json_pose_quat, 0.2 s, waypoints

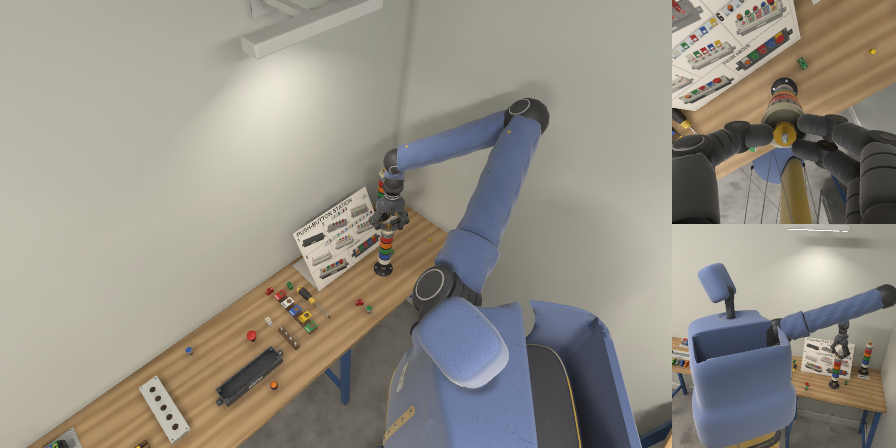R 244 -800 1092, 0 0 -100, -95 -30 0, 21, tips 0 -22 159, 15 23 160, -15 20 160. Base. Camera 220 346 2386, 14 -65 -75, -98 -19 -1
{"arm": {"position": [0.244, -0.800, 1.092], "rotation": [0.000, 0.807, -0.591, 0.001], "gripper": 0.021, "thumb": [0.000, -0.022, 0.159], "index": [0.015, 0.023, 0.160], "middle": [-0.015, 0.020, 0.160]}, "base": [0.000, 0.000, 0.000]}

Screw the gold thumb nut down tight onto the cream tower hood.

{"arm": {"position": [0.243, -0.800, 1.091], "rotation": [-0.002, 0.904, -0.428, 0.003], "thumb": [0.000, -0.024, 0.159], "index": [0.015, 0.024, 0.161], "middle": [-0.015, 0.015, 0.160]}}
